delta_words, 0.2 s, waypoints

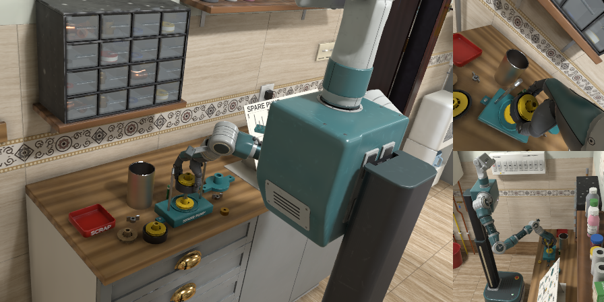R -2 755 1194, 0 100 1, -68 -1 74, 64, tips 15 7 124, 24 87 126, 6 87 125, -10 43 56, -22 42 51. Base. Camera 1721, 7 47 88, 99 -15 0

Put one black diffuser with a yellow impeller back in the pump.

R down 5 near 1 close 14t502524497i499488500m500488498r500500500l501499501 B500500500
